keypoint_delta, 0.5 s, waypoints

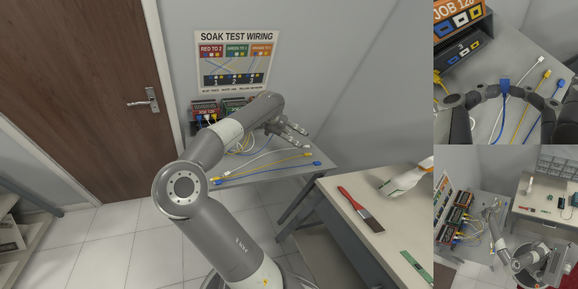R 306 442 586, 46 76 46, 77 -8 -63, 14, tips 0 -21 157, 30 126 155, 0 16 159, -30 124 156. Base. Head 17 41. Camera 559, 1 67 74, 100 -1 0

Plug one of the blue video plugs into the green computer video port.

R435464465466500513451502540t500518489i500500500m500473482r500502498 B500500500
